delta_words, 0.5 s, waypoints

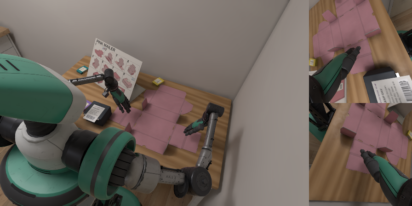R 302 839 517, 37 87 -31, -67 49 56, 30, tips 56 103 74, 26 144 97, 5 153 102, -17 145 97, -40 124 84. L -198 844 720, -48 88 4, -87 -48 7, 28, tips 55 -104 75, 27 -143 97, 4 -151 105, -17 -145 97, -40 -125 83. Base. Camera 937, 5 74 67, 100 -6 0

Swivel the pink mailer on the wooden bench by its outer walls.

R left 30 down 60 away 1 tipaway 1 tipleft 1 open 1t501500500i500500500r500499500l500500500 L right 10 down 54 near 9 tipright 1 open 1t500500500i500500500m500497496r500501501l500500500
